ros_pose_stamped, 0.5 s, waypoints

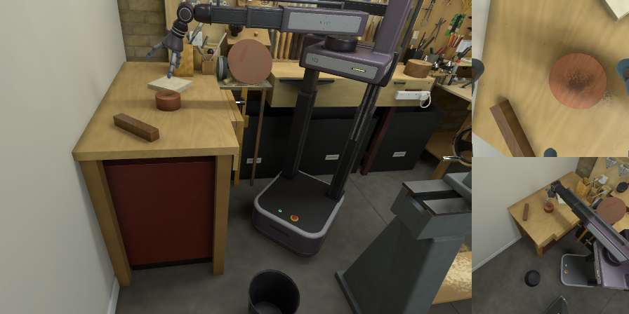R 555 -609 1098, 22 -36 -91, -48 77 -42, 142, tips 0 -82 147, 71 41 147, -71 41 147. Camera 1399 348 1473, -70 -44 -57, -58 82 7
pose: {position: {x: 0.5554, y: -0.6093, z: 1.0981}, orientation: {x: -0.268, y: 0.939, z: -0.206, w: 0.057}}
gripper: {position: 0.1421}
thumb: {thumb_x: 0.0000, thumb_y: -0.0818, thumb_z: 0.1467}
index: {index_x: 0.0707, index_y: 0.0408, index_z: 0.1467}
middle: {middle_x: -0.0707, middle_y: 0.0408, middle_z: 0.1467}

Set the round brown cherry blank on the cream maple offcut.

pose: {position: {x: 0.5561, y: -0.6098, z: 0.9682}, orientation: {x: -0.268, y: 0.938, z: -0.211, w: 0.059}}
